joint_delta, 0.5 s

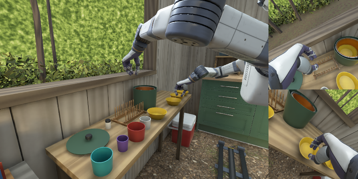R joints 55 58 -70 136 27 -82 74, 472 -188 93, 13 0 -99, 99 0 13, 20, tips 15 29 124, 24 64 125, 7 64 125, -10 40 66, -21 39 60. L joints 112 49 -102 95 86 -59 55, 637 193 285, 0 -26 -97, -100 0 0, 20, tips 15 -29 124, 24 -64 125, 6 -64 125, -10 -40 66, -21 -39 60. Torso joints 657. Base. Camera 226 785 362, 55 -80 -24, -82 -57 0

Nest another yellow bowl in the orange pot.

R474523491515464519512501t500500500i500500500m500500500r500500500l500500500 L500500500500500499500500t500500500i500500500m500500500r500500500l499500500
